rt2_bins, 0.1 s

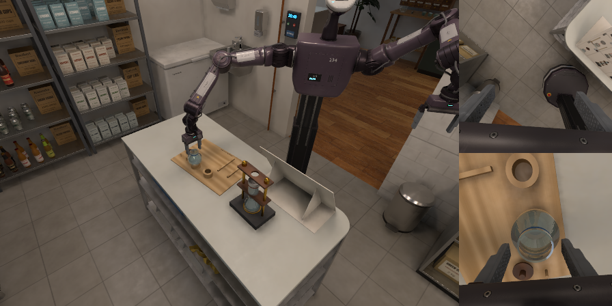R 371 -636 141, 0 0 -100, 80 -60 0, 70. L 482 393 535, 0 0 -100, 0 -100 0, 110. Base. Camera 1441 -170 1087, -74 -18 -65, -23 97 0

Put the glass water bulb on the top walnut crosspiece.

0 128 127 124 128 128 128 93 128 128 128 128 128 128 0 128 128 128
